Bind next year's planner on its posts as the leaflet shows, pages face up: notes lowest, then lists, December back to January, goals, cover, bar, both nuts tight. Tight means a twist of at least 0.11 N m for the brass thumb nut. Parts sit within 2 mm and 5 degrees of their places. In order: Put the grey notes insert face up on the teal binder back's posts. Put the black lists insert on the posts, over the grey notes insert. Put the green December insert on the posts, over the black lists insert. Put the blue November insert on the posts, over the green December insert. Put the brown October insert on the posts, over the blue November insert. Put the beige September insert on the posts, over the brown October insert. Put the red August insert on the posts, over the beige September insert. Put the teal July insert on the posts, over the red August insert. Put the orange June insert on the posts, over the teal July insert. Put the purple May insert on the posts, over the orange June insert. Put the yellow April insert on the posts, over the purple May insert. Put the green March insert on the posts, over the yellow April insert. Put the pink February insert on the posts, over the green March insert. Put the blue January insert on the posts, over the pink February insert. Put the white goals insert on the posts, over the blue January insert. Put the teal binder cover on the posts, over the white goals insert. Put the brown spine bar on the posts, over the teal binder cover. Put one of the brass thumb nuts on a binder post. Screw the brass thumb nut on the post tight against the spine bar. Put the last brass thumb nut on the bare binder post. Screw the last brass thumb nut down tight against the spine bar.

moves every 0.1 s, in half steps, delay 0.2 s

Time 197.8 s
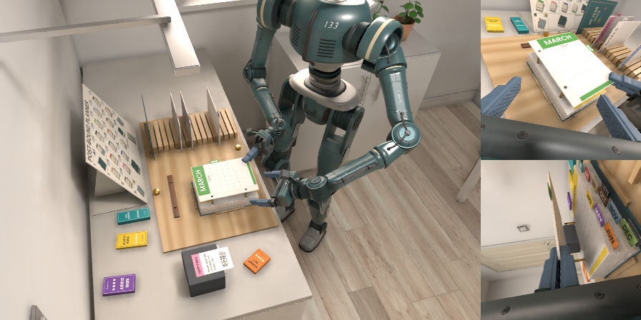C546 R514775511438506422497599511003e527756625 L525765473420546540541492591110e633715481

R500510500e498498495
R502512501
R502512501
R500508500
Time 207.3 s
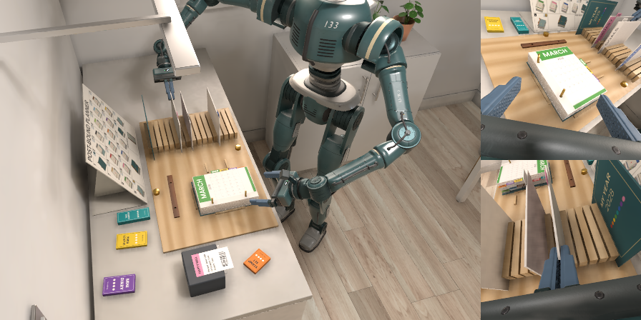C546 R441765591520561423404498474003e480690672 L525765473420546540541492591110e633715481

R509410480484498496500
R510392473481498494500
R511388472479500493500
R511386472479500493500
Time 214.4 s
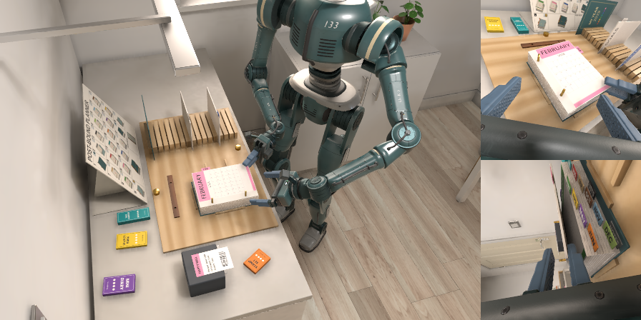C546 R515781510441510420496599516021e528756625 L525765473420546540541492591110e633715481

R504500505e475494496
R515496522e489498512
R529494539
R541492554
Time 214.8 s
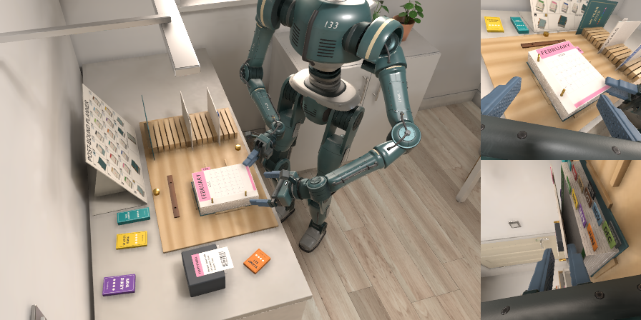C546 R516780512440510420496599516021e523755624 L525765473420546540541492591110e633715481

R539488550500498500500e495498538
R522478523499492502500
R500460491498486504500
R491432470495476504500
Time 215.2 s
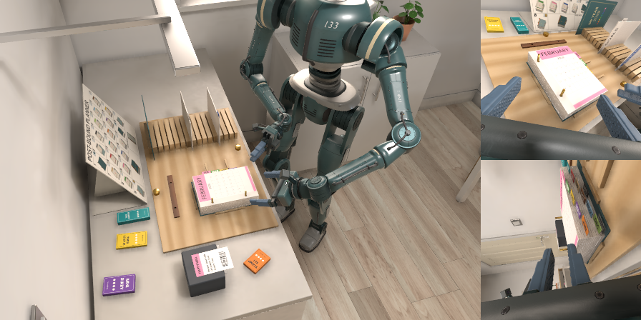C546 R523777521443510419495599516021e522754632 L525765473420546540541492591110e633715481

R487410461494468503489
R486400458493464505500
R489394458492462507500e417460489
R489392458492460507500
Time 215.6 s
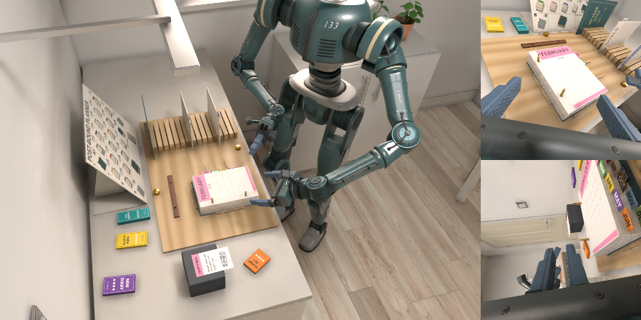C546 R521761514460505408489599510009e510750632 L525765473420546540541492591110e633715481

R489394458494460506500
R488396459494462506500
R489396462493462505500
R489402467493462508500
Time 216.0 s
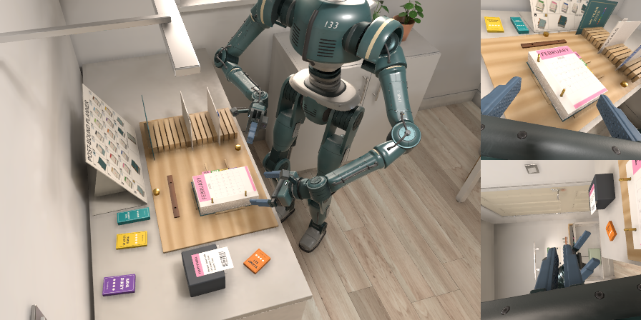C546 R519738505488499401483599502009e493739628 L525765473420546540541492591110e633715481

R487410477495464509500
R486422488497466510500
R485434499498468512500
R481448510500472516500
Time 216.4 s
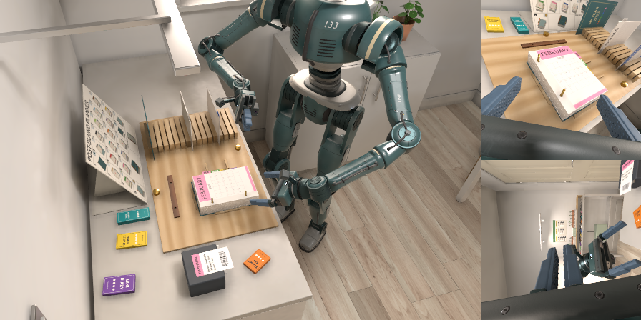C546 R516719500514496401478597493009e478723624 L525765473420546540541492591110e633715481

R480460521501474519500
R477474533502476522500
R478486545504478522500
R476500557505480525500
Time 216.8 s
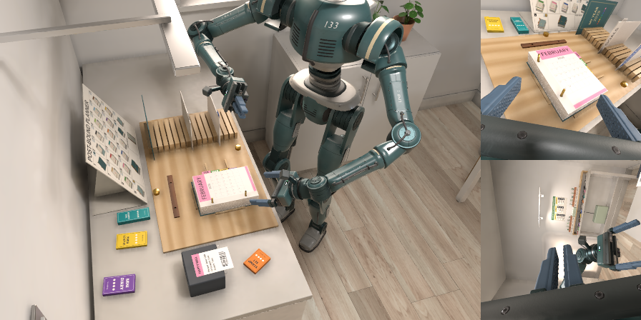C546 R512710504533499406467594488009e470709628 L525765473420546540541492591110e633715481

R475510568504484530500
R473524579505486532500
R473534588507488533500
R471544596507488533500
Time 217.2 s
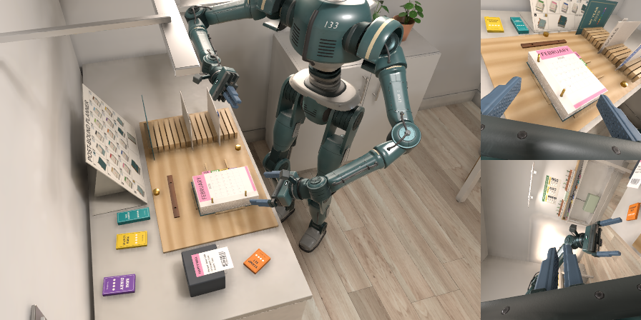C546 R507712518543511411450585486009e469699641 L525765473420546540541492591110e633715481

R469550599508490536500
R468550601507490538500
R467550603507490538500
R467550603508490536500
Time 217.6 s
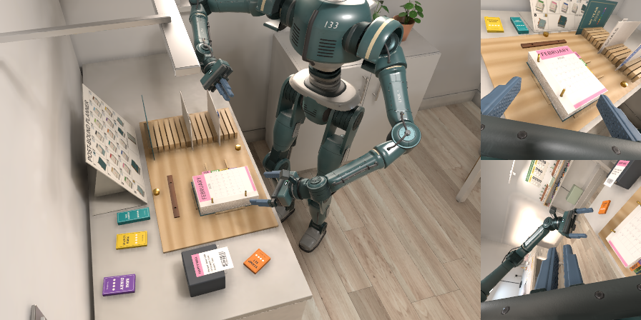C546 R500721539545527415430570485009e473692660 L525765473420546540541492591110e633715481

R467550603508490536500
R465550602508490536500
R465550602507490538500
R465550602507490538500
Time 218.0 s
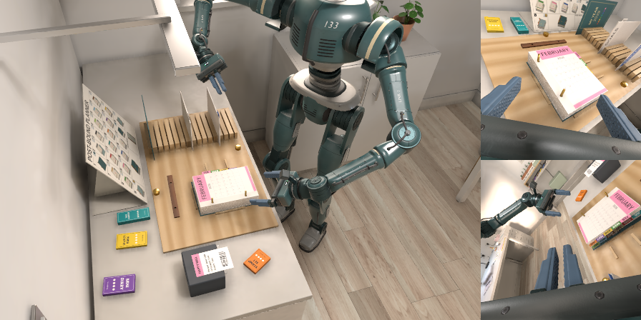C546 R493732561541543419415550483009e481682675 L525765473420546540541492591110e633715481

R465550602508490536500
R465550602508490536500
R464548604508490536500
R464548604508492536500
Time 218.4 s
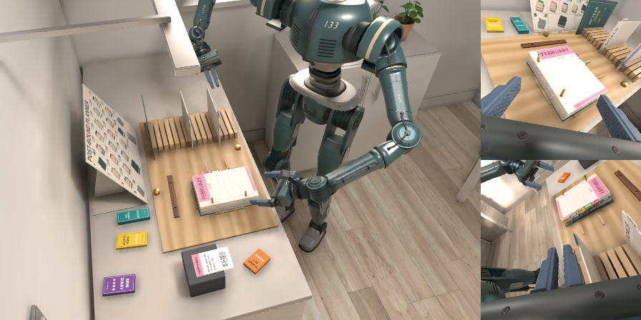C546 R486742582533557424406527479009e490671684 L525765473420546540541492591110e633715481

R466548597504492534500
R469554588501492528500
R474556573497494519500
R484554551491498509500
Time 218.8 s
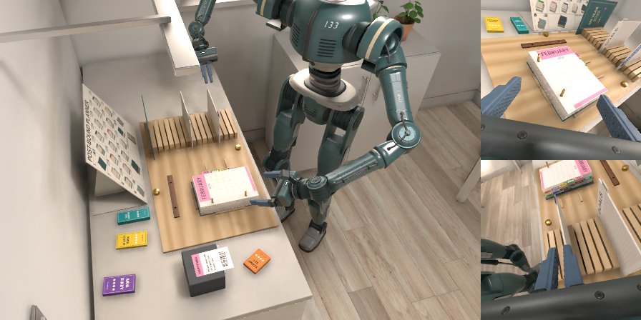C546 R478753602522565428403505474009e497666689 L525765473420546540541492591110e633715481

R492544527490500501500
R497524510
hold
R500500500
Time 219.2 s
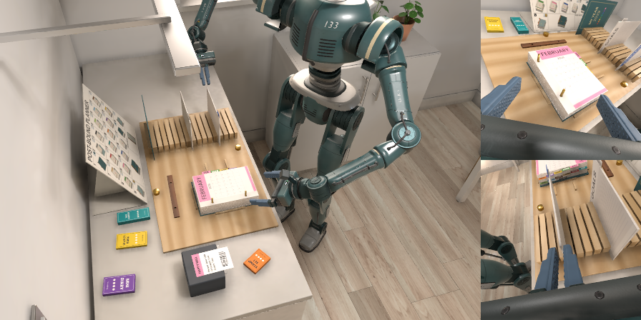C546 R476762610521562424404500474009e497671689 L525765473420546540541492591110e633715481

hold
R501502498
R502506492
R504512484498498499500
R507520474
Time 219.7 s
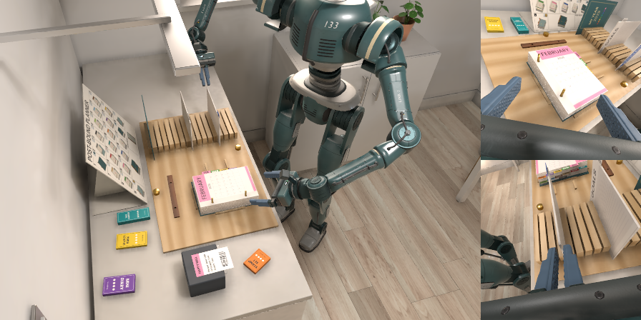C546 R476762609521562424404500474009e496671689 L525765473420546540541492591110e633715481

R507524470500500500500
R508522473
R505514482
R502506492
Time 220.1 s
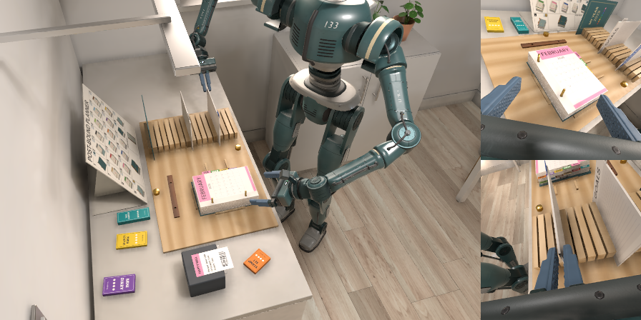C546 R478767603521562424404500473009e492675686 L525765473420546540541492591110e633715481

R501502498
hold
R500500500500500500491
hold
hold
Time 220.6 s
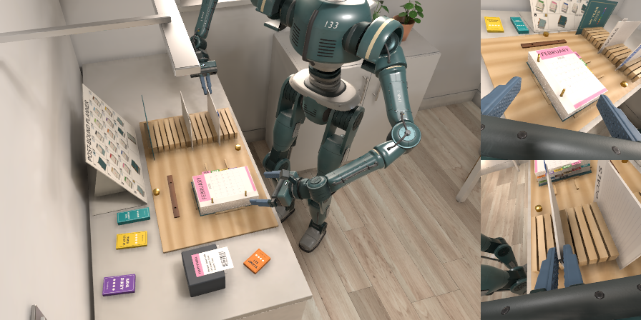C546 R478767602521562424404500473009e491675685 L525765473420546540541492591110e633715481

hold
hold
hold
R501484498498500499500
R503464495496500500500
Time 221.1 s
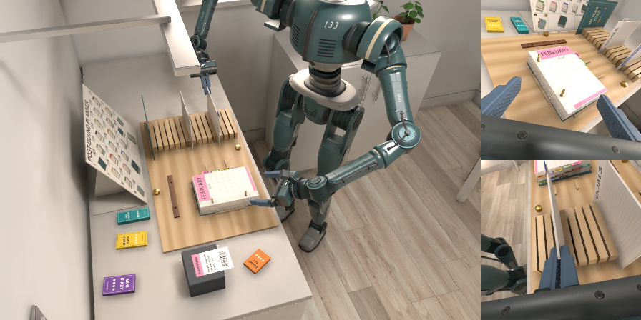C546 R478767602521562424404500473003e491675685 L525765473420546540541492591110e633715481

R503432490490500497500
R505406487487500495500
R504390484484500496500
R505384482482500495500e550472529
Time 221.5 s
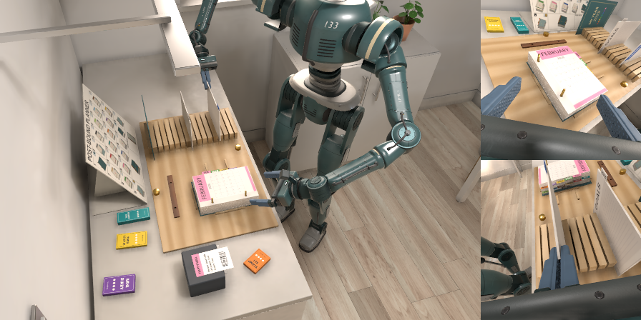C546 R479755601522557421404500473003e497670689 L525765473420546540541492591110e633715481

R503382481482500495500
R504384480482500495500
R504390475483500493500
R501398469484502491500
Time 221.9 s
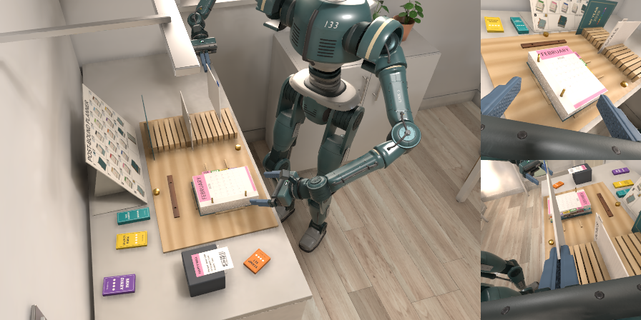C546 R479730597524547415404500473003e506664694 L525765473420546540541492591110e633715481

R496414452485504490500
R493432437487504486500
R488454416490506481500
R483472402494508478500
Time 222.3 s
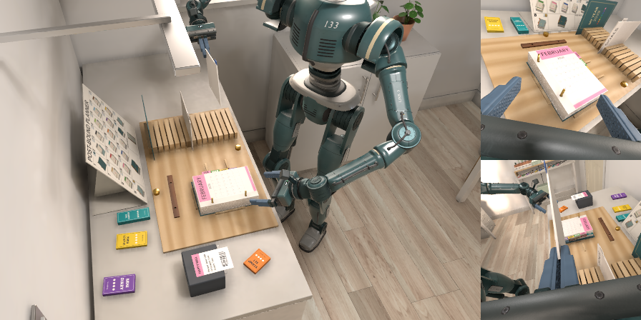C546 R479710585526535410403507475003e506664694 L525765473420546540541492591110e633715481

R481482392494510477500
R479486387493510476500
R479488387493510476500
R478490386495510475500
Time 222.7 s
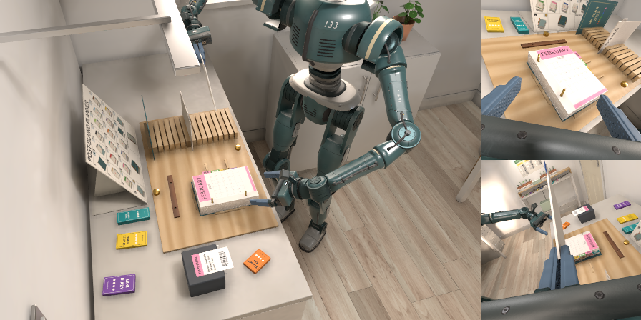C546 R476707566525528408404520480003e490673684 L525765473420546540541492591110e633715481

R478490386495512475500
R478488386494512474500
R479488387493512476500
R479490387494510477500
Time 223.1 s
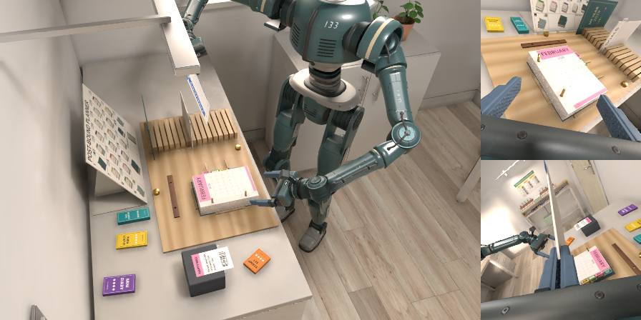C546 R471704542523521405409538486003e476686667 L525765473420546540541492591110e633715481

R483496393495510475500e464526403
R488500400495512475500
R496508411493516476500
R502516424493516476500
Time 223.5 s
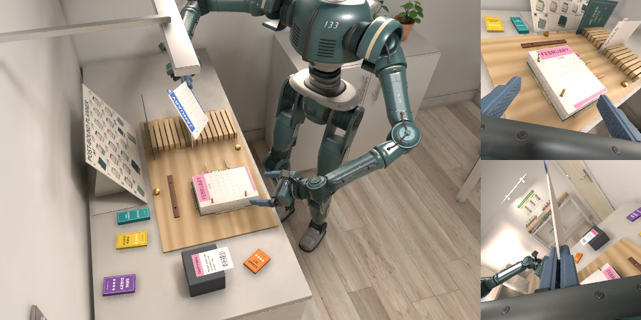C546 R468703519520513403416554490003e469693647 L525765473420546540541492591110e633715481

R510526435494516474500
R514532444494518474500
R523540458493520476500
R531548469493522476500
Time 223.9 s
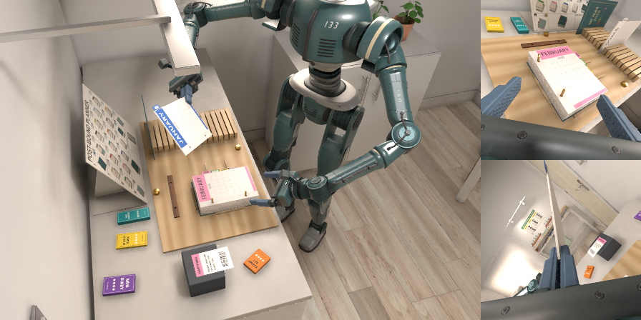C546 R470707505510506401427568497003e468700635 L525765473420546540541492591110e633715481

R540556481494522474500
R547562489494522474500
R554570502494524474500
R560576512494528474500
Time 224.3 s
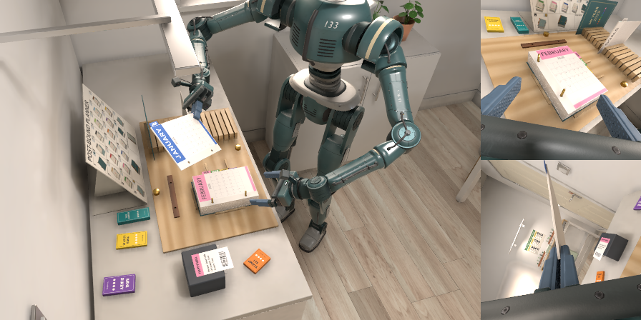C546 R478719500494501400441581504003e473714630 L525765473420546540541492591110e633715481

R562580520493528476500
R566584522493528476500e582594504
R567586523494528474500
R567586523492528473500
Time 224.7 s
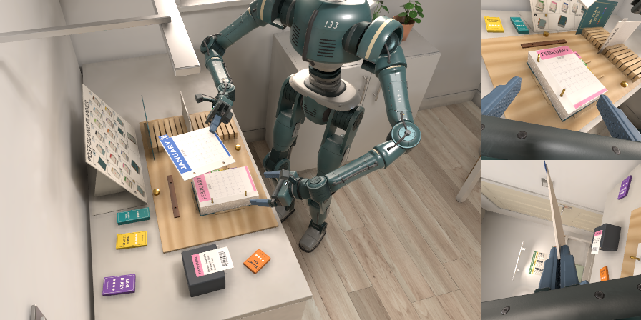C546 R490736504473500404459591511003e488734630 L525765473420546540541492591110e633715481

R566588524494528474500
R566588524494528474500
R566586524493526476500
R563584523493524476500e587534490
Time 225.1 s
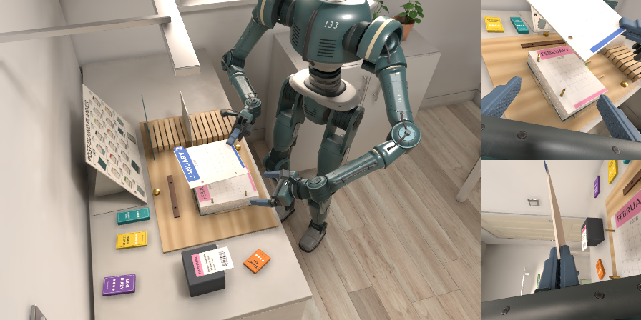C546 R504754509454503411481597513003e510750630 L525765473420546540541492591110e633715481

R548576512494520481500e565522485
R530566503498514487500e545512479
R514550496
R504532493
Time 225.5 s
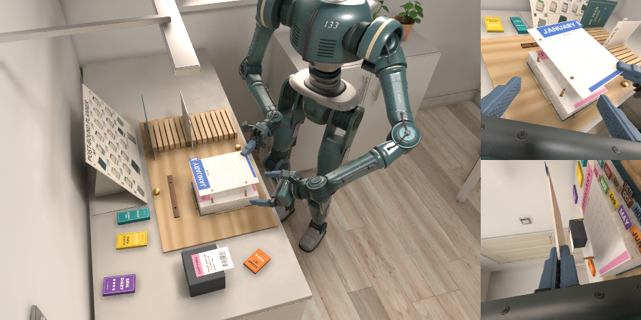C546 R514770512442507419496599511003e524755628 L525765473420546540541492591110e633715481

R498514495500500500500
R499504497
R500500500
hold
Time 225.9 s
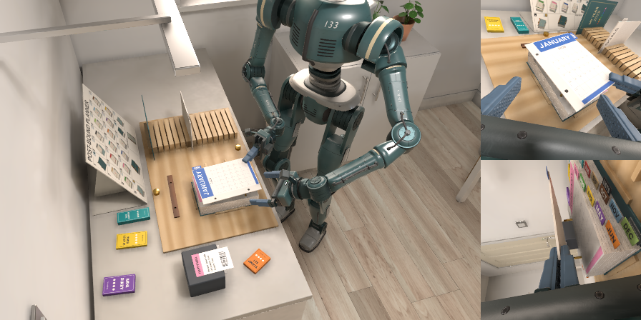C546 R515775511441507419497599511003e526755626 L525765473420546540541492591110e633715481

hold
R499500502499506502500
R498500504499512502500
R499498502499510502500
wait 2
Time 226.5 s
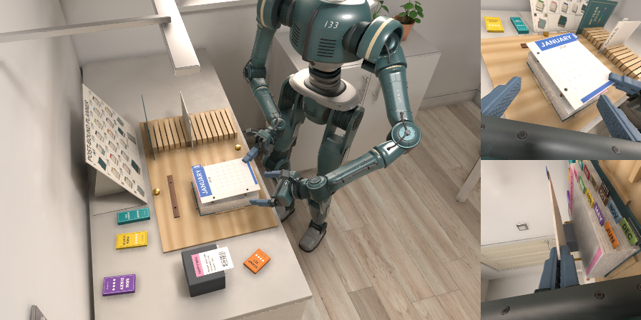C546 R515774511437507423497599511003e528756624 L525765473420546540541492591110e633715481

hold
R500500500
R500502500
R498504499
R500508500
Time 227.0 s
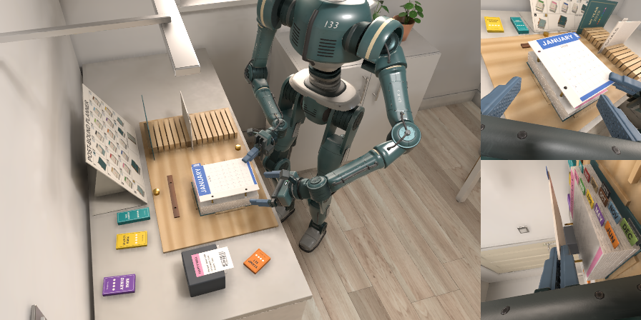C546 R514775511436507423497599511003e528756624 L525765473420546540541492591110e633715481

R500510500
R500512500
R500510500
R500510500
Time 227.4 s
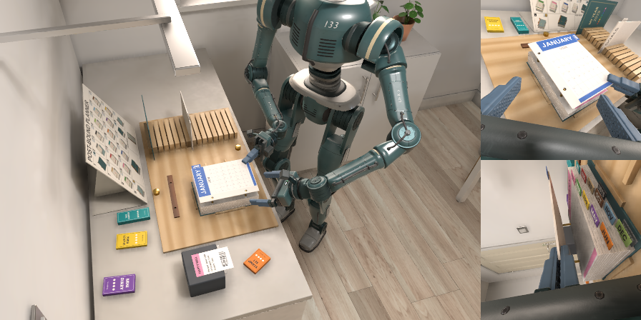C546 R514777511436506423497599511003e528756624 L525765473420546540541492591110e633715481

R500508500
hold
hold
hold
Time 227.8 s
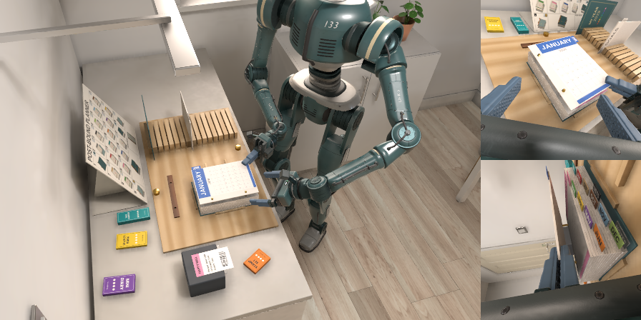C546 R514778511436506423497599511003e528756623 L525765473420546540541492591110e633715481

R503504499502500501500
R503508499504500502500
R501510498504500502500
R501508498504500500514
hold
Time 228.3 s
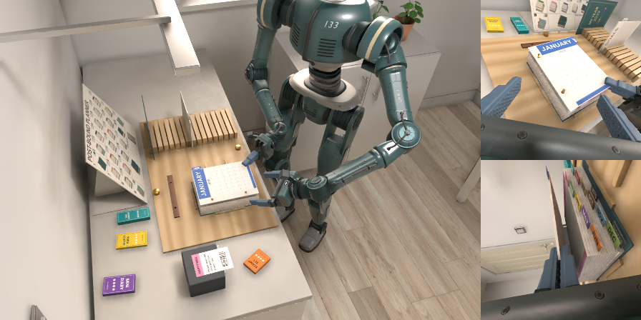C546 R514780511436508424496599513003e529756623 L525765473420546540541492591110e633715481

R500502500
hold
hold
hold
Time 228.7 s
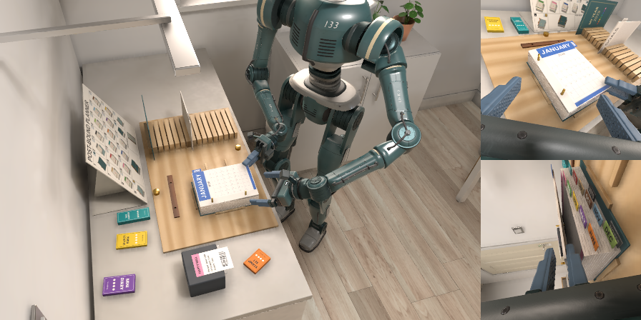C546 R515780511436509424497599514017e529756623 L525765473420546540541492591110e633715481

hold
Re485498494
Re466494486
R498500499e458490482
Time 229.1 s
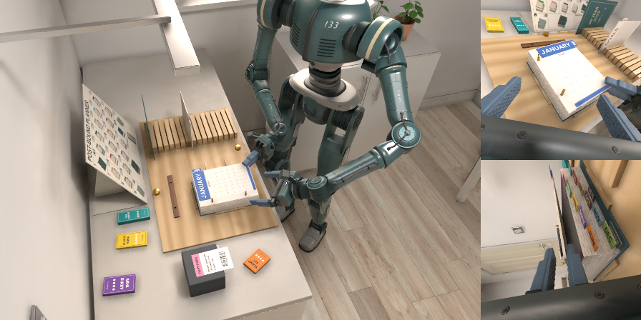C546 R515780511436508424496599514017e528756623 L525765473420546540541492591110e633715481

Re457488479
R503500504e465488485
R516498520e482494504
R530496537
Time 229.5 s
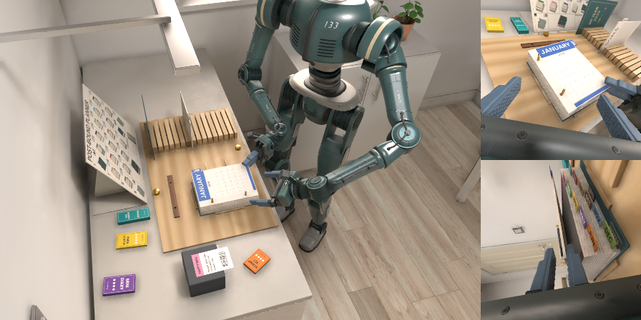C546 R515780511436508424496599514017e520753619 L525765473420546540541492591110e633715481

R543494551
R542490548499498502500
R525480525499494502500
R506462497498488504500
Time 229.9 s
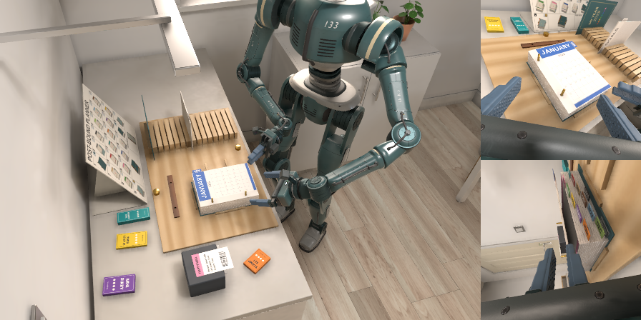C546 R522779520437509423496599514017e521754625 L525765473420546540541492591110e633715481

R495436475498476504500
R496414466497468505493
R493400462494464506500e424466502
R495396463494462506500e419460495
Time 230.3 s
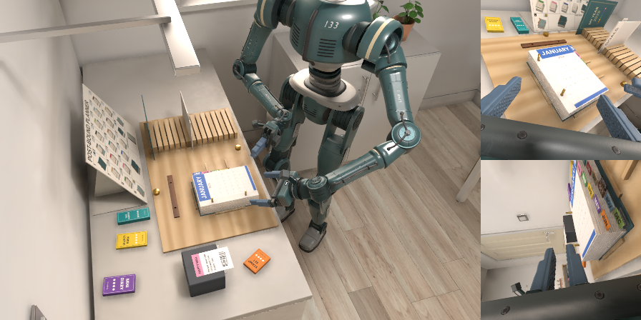C546 R523767517449506414492599512017e512751628 L525765473420546540541492591110e633715481

R495396463496460507500
R495396463496460507500
R495394463494462506500
R496398466494462506500e425434480
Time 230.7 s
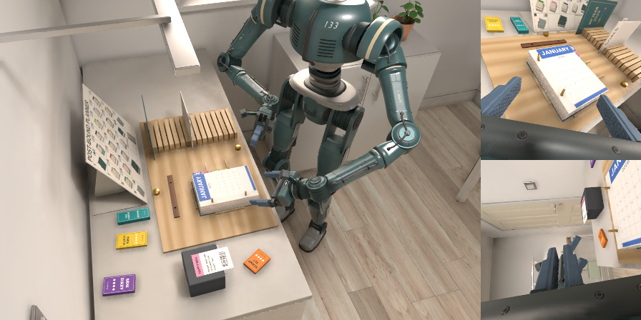C546 R522745509475501403484599505009e496742627 L525765473420546540541492591110e633715481

R493404471495462509500e426424481
R491412479497464510500
R488422489499466511500
R483434498501468512500
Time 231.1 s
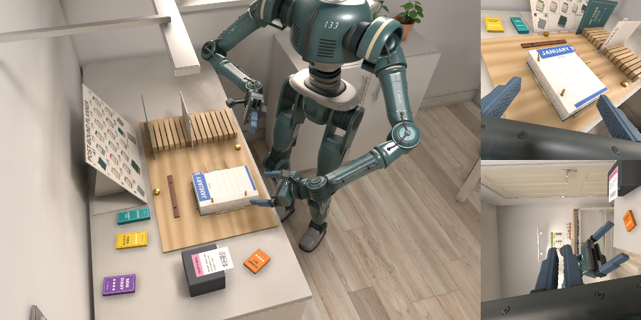C546 R520724503501497400478598497009e481727623 L525765473420546540541492591110e633715481

R477448508501470514500
R472462519502472517500
R468474530502476522500
R465486540504478522500
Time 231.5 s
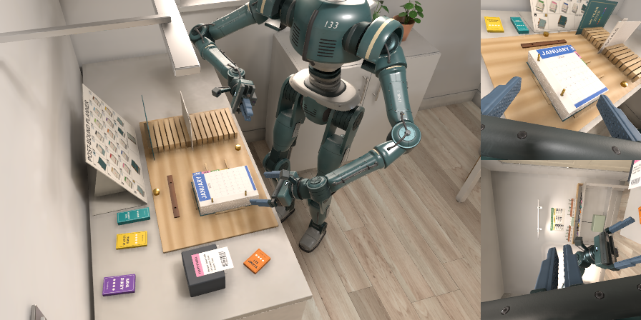C546 R516713505524499403469595492009e471711627 L525765473420546540541492591110e633715481

R462498550505480525500
R455510558505482528500
R451522569506486531500
R447532576505488532500
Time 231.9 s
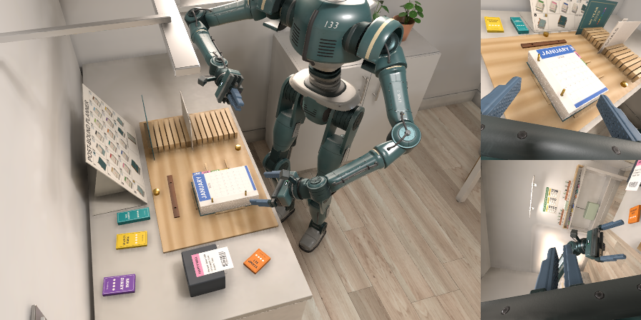C546 R508712515537508407454588489009e468701638 L525765473420546540541492591110e633715481

R445542584507488533500
R442548587507488533500
R441548589507490533500
R441550589506490535500
